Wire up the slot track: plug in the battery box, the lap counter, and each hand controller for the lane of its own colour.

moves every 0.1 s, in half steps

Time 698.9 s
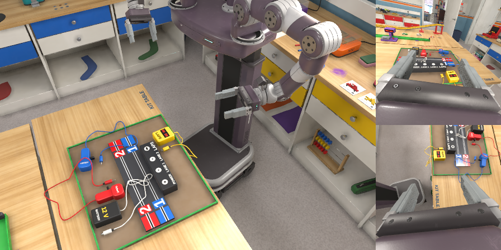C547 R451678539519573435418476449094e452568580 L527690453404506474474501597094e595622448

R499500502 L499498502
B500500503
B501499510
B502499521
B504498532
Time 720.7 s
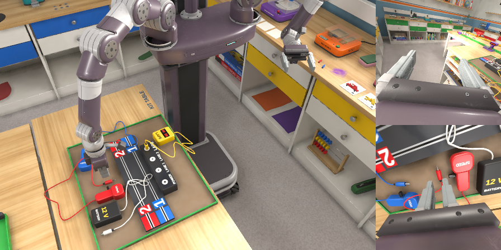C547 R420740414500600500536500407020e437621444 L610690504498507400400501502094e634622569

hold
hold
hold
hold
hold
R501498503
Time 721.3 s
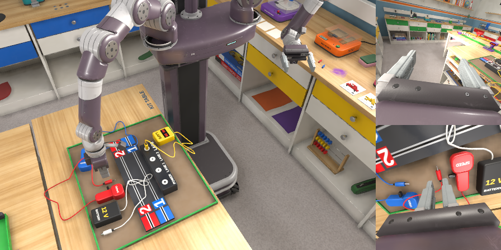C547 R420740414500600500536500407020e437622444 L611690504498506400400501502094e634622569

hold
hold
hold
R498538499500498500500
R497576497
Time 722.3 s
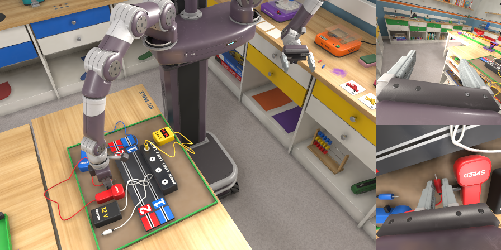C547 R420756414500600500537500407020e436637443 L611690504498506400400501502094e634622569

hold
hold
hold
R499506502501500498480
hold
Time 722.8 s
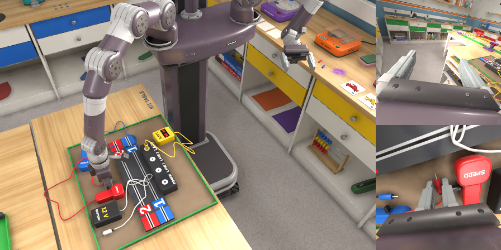C547 R419756414500600500537500407017e436637443 L611690505498506400400501502094e634622569

hold
hold
hold
hold
R500498500
R499486502
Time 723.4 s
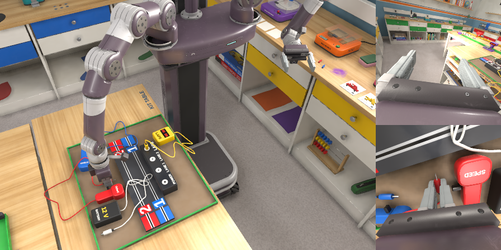C547 R420756414500600500537500407013e436637443 L611690505498506400400501502094e634622569

R499472504500514500500
R499462508500538500500
R499466508502558501500
R499478508502568501500
R499488508500572500500
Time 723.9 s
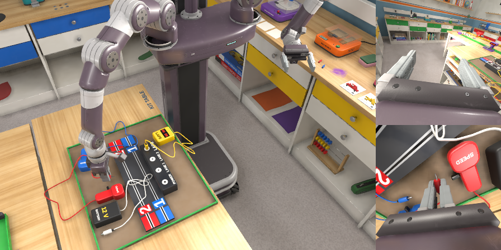C547 R419748416500600500499500400013e436630443 L611690505498506400400501502094e634622569

R497494508500574500500
R497498508500574500500
R497502508500574500500
R499504508500576500500
R499508508500574500500
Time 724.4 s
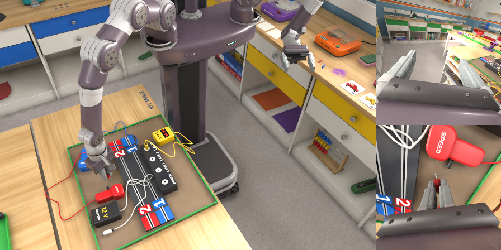C547 R419748417500600500435500424013e435629444 L611690504498506400400501502094e634622569

R499518508500566500500
R497532508500554500500
R498534506499534502500
R499528504499514502500
R499516502
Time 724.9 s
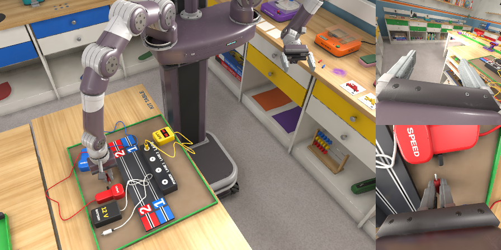C547 R419756419500600500410500456013e435636444 L611690504498506400400501502094e634622569

R499506502500500500500
hold
hold
R499504502501500498511
hold
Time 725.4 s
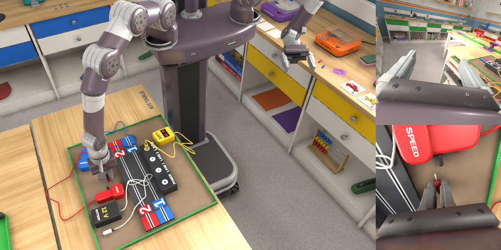C547 R419756419500600500410500456023e435636444 L611690505498506400400501502094e634622569

hold
hold
hold
R496492499
R496476501501500498496
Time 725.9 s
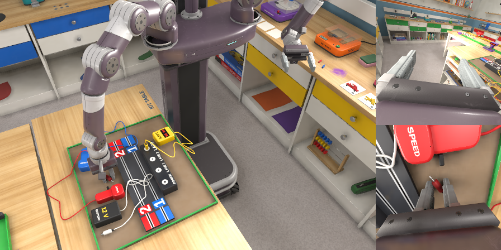C547 R419755419500600500410500456024e434635444 L611690505498506400400501502094e634622569

R497454508502498488500
R501442515500496475500
R501450522489496463500
R499466523475498456500
R496478518461502460500
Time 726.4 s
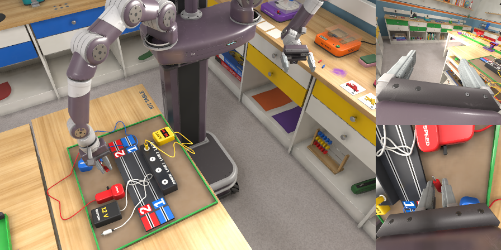C547 R419744423524597492413518454019e425627452 L611690504498506400400501502094e634622569

R492484516452506467500
R487486515447512482500
R484492516446516497500
R487502515455514508500
R488510511467510512500
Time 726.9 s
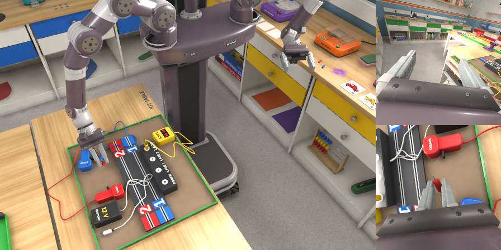C547 R415742427532580449411507455019e418632471 L610690505498506400400501502094e634622569

R494508506482506509500
hold
hold
R501500498
hold
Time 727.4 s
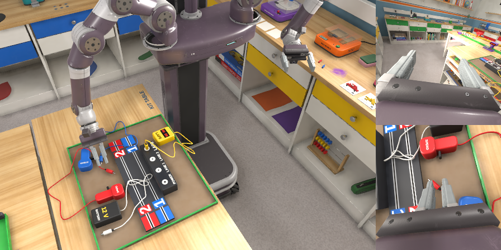C547 R414743427528577442410500457019e419634474 L610690505498506400400501502094e634622569

R500500500500498500500
R499500502499484502500
R499502502501470503500
R499504502503464503500
R497504501503462503500
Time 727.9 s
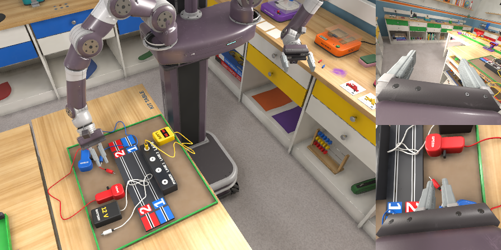C547 R414743428536578449419499441019e416635472 L610690505498506400400501502094e634622569

R497502501503462503500
R499502502503464503500
R497502501503464503500
R497502503503464503500
R496502505503464503500
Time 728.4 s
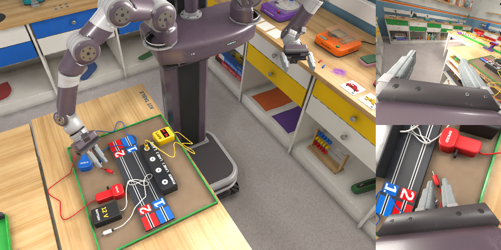C547 R414744428549580466444499417019e414639468 L610690505498506400400501502094e634622569

R499506504503466503500
R512514496501478503500
R527524488
R529528489
R524528491
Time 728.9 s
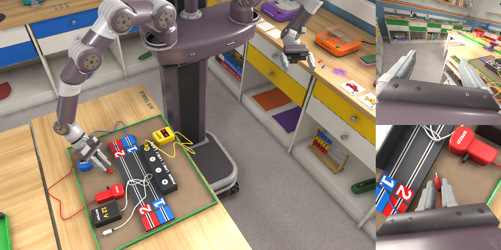C547 R418749427552582476459500409019e417644464 L610690504498506400400501502094e634622569

R512524496
R503522499
R500516500
R500510500
hold
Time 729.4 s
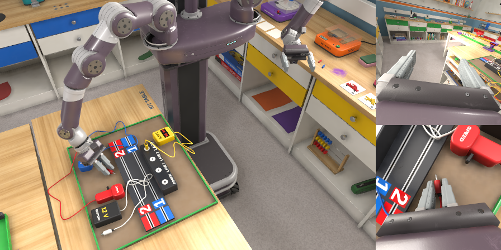C547 R419754426553581475458500409019e418649463 L611690505498506400400501502094e634622569

R500510500
R500510500502500501500
hold
hold
R499502502502504501500
R499494504502506501500
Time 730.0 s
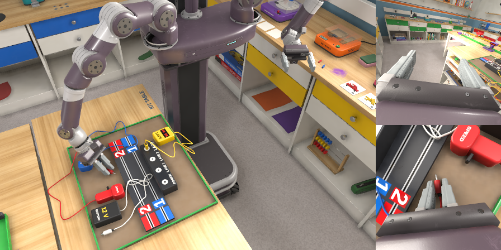C547 R419754426552582475458500409019e418649463 L611690505498506400400501502094e634622569

R499494504
R497494503500502500500
R501502504
R501508503
R500508500
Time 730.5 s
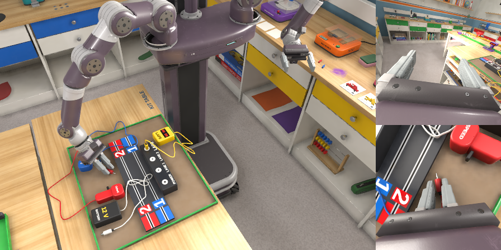C547 R419754427552582474456500410019e417648464 L611690505498506400400501502094e634622569

hold
hold
hold
R500506500499500502481
hold
R500506500502500501500
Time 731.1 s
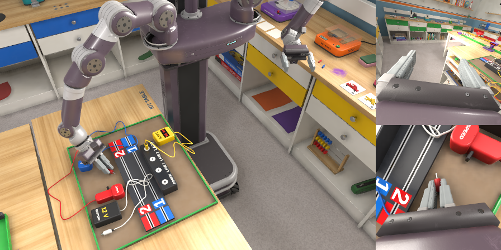C547 R419754427551582474456499410013e417648464 L611690505498506400400501502094e634622569

hold
hold
hold
R500498500
R500486500
R502462501504498501500
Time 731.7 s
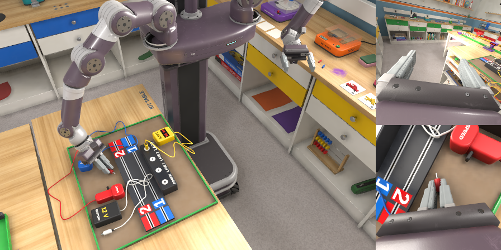C547 R419753427551582475456500410013e417647464 L610690504498506400400501502094e634622569

R507436504509492503500
R510430509520484509500
R513442513531474514500
R514454515534468524500
R514460515532464532500
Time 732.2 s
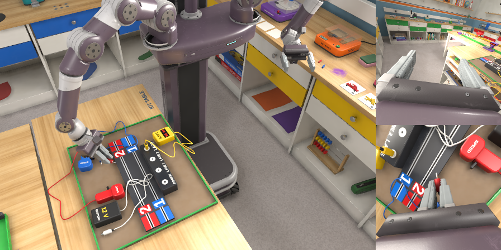C547 R421738430543590500470514405013e422628456 L610690505498506400400501502094e634622569

R517462512523464537500
R524460510511466544500
R533462509492472544500
R540464505473482537500
R542470501463490528500
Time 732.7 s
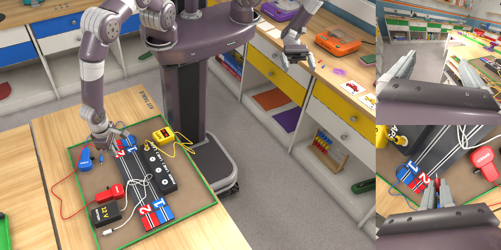C547 R429728431505600507490507401013e440608452 L611690504498506400400501502094e634622569

R534478499463496522500
R524486497467498518500
R520488496468498515500
R522490499473498512500
R528492499473496510500
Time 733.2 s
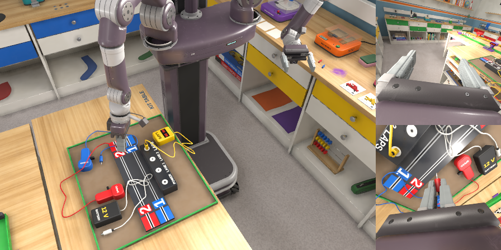C547 R437724431489597477495476403013e450601459 L611690504498506400400501502094e634622569

R532492498474496508500
R547492499474490515500
R564492504477482532500
R566494509484476547500e618530533 Le502500501
R554498509496474558500e623538509
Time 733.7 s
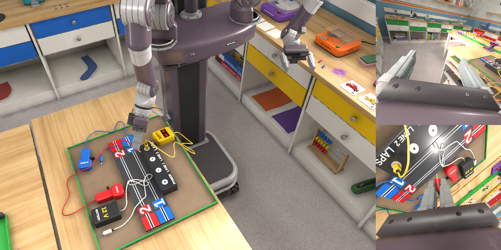C547 R451722431472585455516457411013e468605462 L611690504498507400400501502094e635622569

R543504510504474558500e620546468
R535510509510476560500
R532518506516484560500
R527526509521494558500
R520536511521502545500
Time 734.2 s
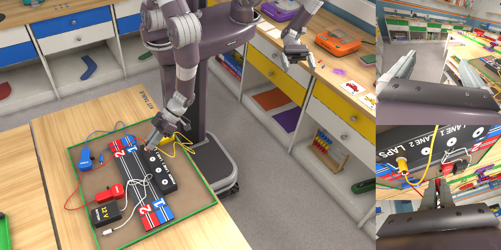C547 R462726433438565456548486413013e500620456 L611690504498506400400501502094e635622569

R510542509515506530500
R501536509510506516500
hold
hold
hold
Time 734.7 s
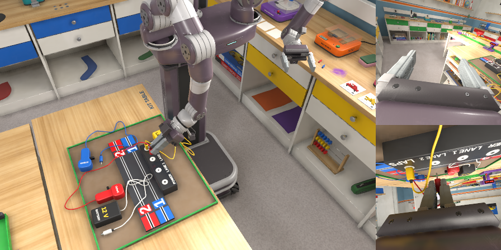C547 R463733435428558463546500411013e507631455 L611690504498506400400501502094e635622569

hold
hold
hold
R496500499
hold
hold
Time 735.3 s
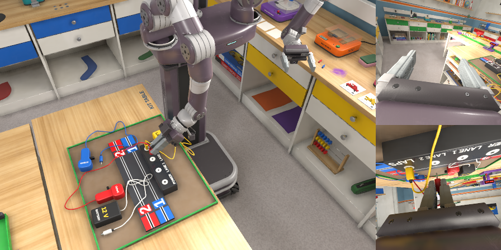C547 R463733434428558463546500411013e507631455 L611690505498506400400501502094e635622569

R497500501
hold
R497502501
R499512502
R499522502
R499522502
R499516502
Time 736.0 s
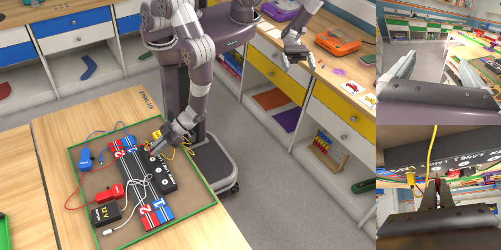C547 R463737435427558463546500411013e507635455 L611690504498506400400501502094e635622569

R497510501
R497508501500500500500
R497508501
R498508499
hold
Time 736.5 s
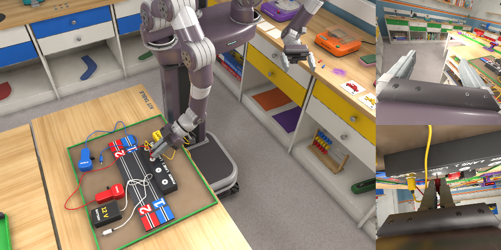C547 R463740435427558463546500411013e507638455 L611690505498506400400501502094e635622569

hold
hold
R497506501
R497510501501500498500
R497514501
R497514501
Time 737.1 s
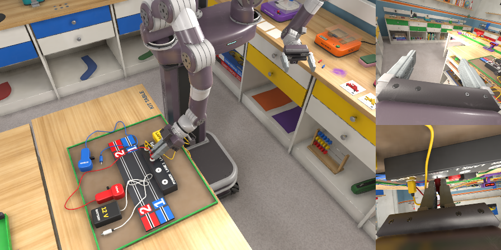C547 R463741435428558462546500411013e507639455 L611690505498506400400501502094e635622569

R497516501503500497500
R497516501
R497514501
R497516501
hold
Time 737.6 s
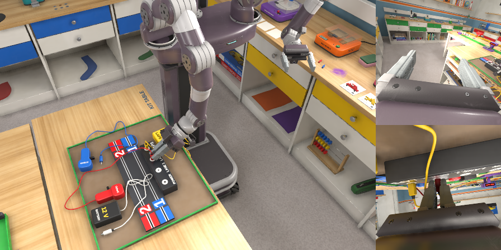C547 R463742435427557462546500411013e507641455 L611690505498506400400501502094e635623569

hold
R497508501504500495500
R497500501503500497500
R497498501
hold
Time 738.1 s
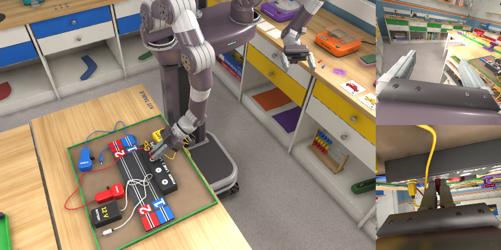C547 R463742435428558463546500411013e507640455 L611690504498506400400501502094e635622569

R497498501500500500500
hold
R497498501500500500513
hold
hold
hold
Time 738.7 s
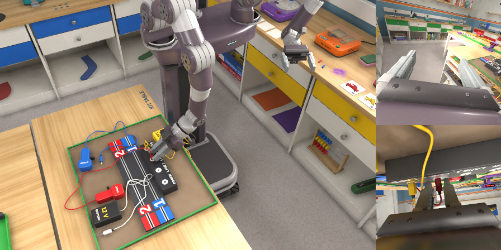C547 R463742435428558463546500411026e507640455 L611690505498506400400501502094e635622569

R499498502
R509490505
R522480511
R544462525
R563446533498498499500
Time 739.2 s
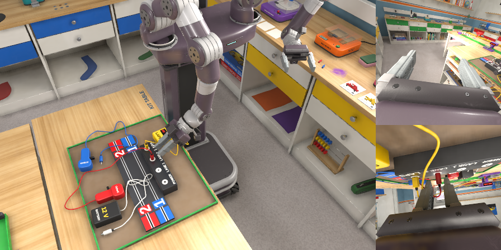C547 R471736439428558462546500411026e513635458 L611690504498506400400501502094e635622569

R558442528494484494500
R536448518490470484497
R500454513492466472500
R468460515499474460500
R451472520509498453500
